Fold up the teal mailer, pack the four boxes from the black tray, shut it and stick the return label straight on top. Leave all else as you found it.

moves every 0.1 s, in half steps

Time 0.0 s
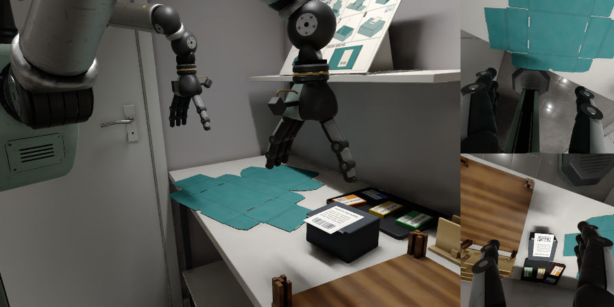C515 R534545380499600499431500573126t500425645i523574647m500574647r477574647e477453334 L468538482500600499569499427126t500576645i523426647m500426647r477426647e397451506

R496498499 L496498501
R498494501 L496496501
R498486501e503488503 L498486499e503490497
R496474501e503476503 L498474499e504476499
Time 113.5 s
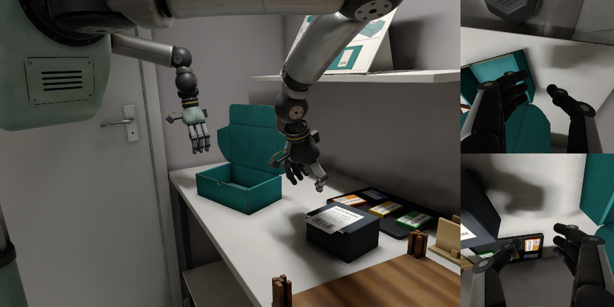C515 R552577441528591532451485586053t500464645i523535647m500535647r477535647e545475353 L469565513511599490463513592030t500525645i523477646m500477646r477477647e391467521

R596496501506514492500 L498476509503534497500t500499500m500501500r500501500
R596494501505512490500 L498476509503534497500t500498500m500501500r500501500
R599494502505514490500 L500476508503534497500t500493498i500504499m500504499r500504499e509476495
R597502503506514492500 L498476509503534497500t500500501i500499500m500501500r500501500
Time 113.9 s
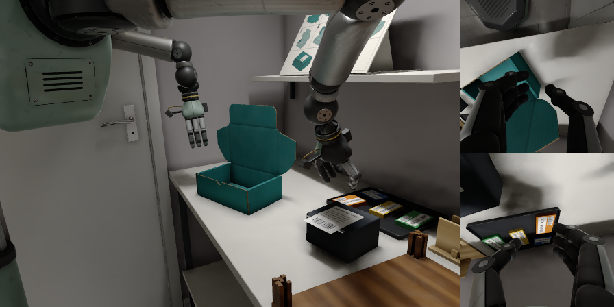C515 R574576442537587532459484590053t500464645i523535647m500535647r477535647e545476352 L469560515511599490488512599025t500522644i523478646m500479646r477479646e391463520

R597510503506514492500 L498474509503534497500i500501500
R590528501505514490500 L500476508504534499500t500503501
R584544502505514490500 L505476509504534499500
R580556502505512490500e494540552 L511472509503534497500i500500501
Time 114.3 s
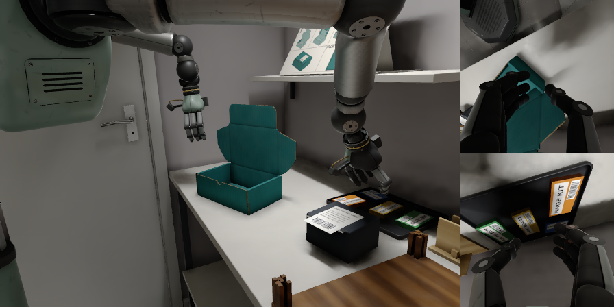C515 R595582442545584531468483593053t500464645i523535647m500535647r477535647e544481358 L470555517510599490514509599025t500522645i523479646m500480646r477479647e392458519

R571554502505512490500 L517470508503534497500
R540532501 L521468508503534497500
L523466508503534497500
R496498499 L525466507505534496500
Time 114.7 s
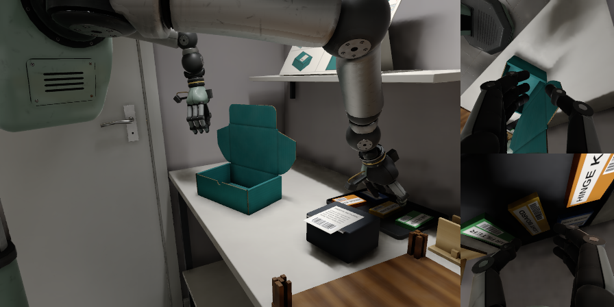C515 R605590443550581530472482594054t500464645i523535647m500535647r477535647e543486364 L475548519510599490540506591025t500523645i523479647m500480646r477479647e396454517

L525466507505534496500
L525468507503534497500
L529468512503534497500
L536476523503530497500
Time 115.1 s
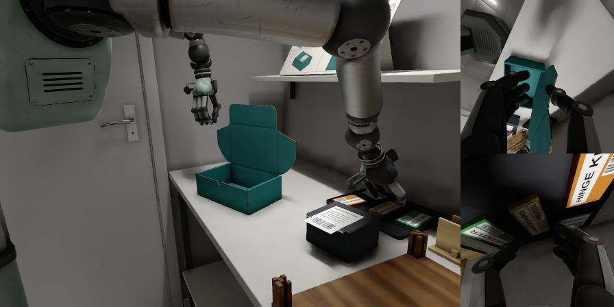C515 R605590443550581530472482594054t500464645i523535647m500535647r477535647e543486364 L481541522510599490563501578025t500523645i523479647m500480646r477479647e403449514

L542484529501524498500
L526490519501514498500
L508496506
hold
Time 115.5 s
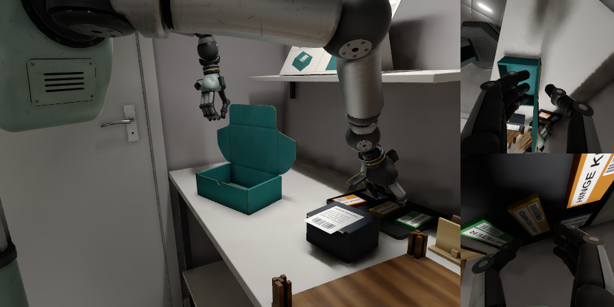C515 R605591443550581530472482594054t500464645i523535647m500535647r477535647e543486364 L488539526510599490572500570025t500523645i523479647m500480646r477479647e410448510

hold
L496498499500500500500
hold
R498498501
